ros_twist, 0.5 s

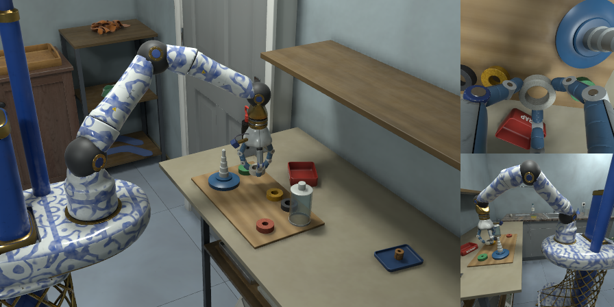R 584 -6 80, 0 0 -100, 31 95 0, 46, tips 0 -31 146, 26 15 146, -27 16 146. Base. Camera -144 -1365 982, 37 79 -48, 91 -42 0

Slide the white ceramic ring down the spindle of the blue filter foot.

twist: {linear: {x: -0.080, y: 0.064, z: 0.156}, angular: {x: 0.00, y: 0.00, z: -0.68}}
gripper: {position: 0.031}
thumb: {thumb_x: 0.000, thumb_y: 0.000, thumb_z: 0.000}
index: {index_x: 0.000, index_y: 0.000, index_z: 0.000}
middle: {middle_x: 0.000, middle_y: 0.000, middle_z: 0.000}
cmd_vel: {linear: {x: 0.000, y: 0.000}, angular: {z: 0.000}}
